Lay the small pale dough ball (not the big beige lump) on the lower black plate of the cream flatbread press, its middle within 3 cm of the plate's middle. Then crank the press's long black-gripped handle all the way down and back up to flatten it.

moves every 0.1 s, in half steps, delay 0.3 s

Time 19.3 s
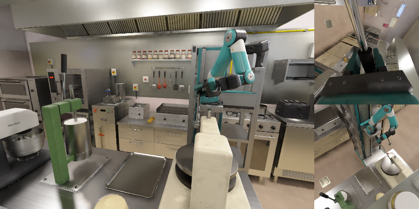C514 R556535467413533536457413475035e611462476

R507558507485518509500
R505546503487512506500
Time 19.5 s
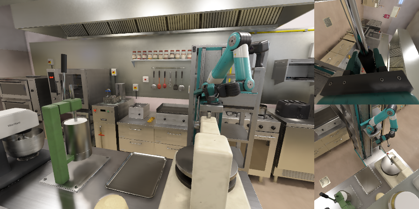C514 R557544470416528547462409486036e612468467

R507538500490508505500
R506530499491506503500
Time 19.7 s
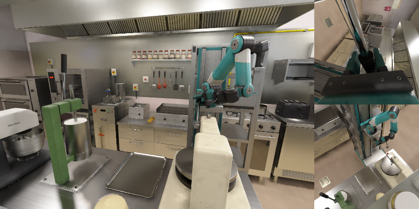C514 R557550471418527551465407492036e612473461

R507528497492504502507
R507524497492504502500
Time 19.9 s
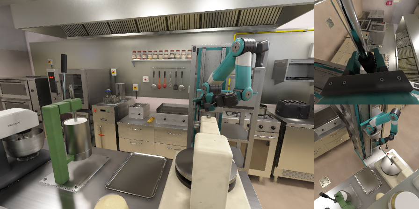C514 R557555473420526554468405500037e612476457

R508524495492504502500
R506524494493504503500
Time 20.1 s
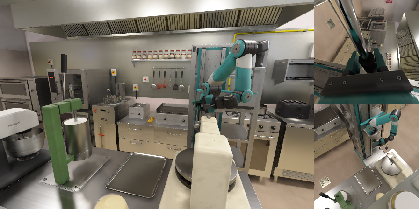C514 R557558473421527555470405503038e612478455

R506524494493504503500
R506524494492504502500
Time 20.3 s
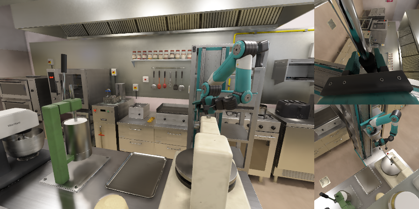C514 R557560473421527555470405505039e612479454

R506524494492504502500
R506524494492504502500
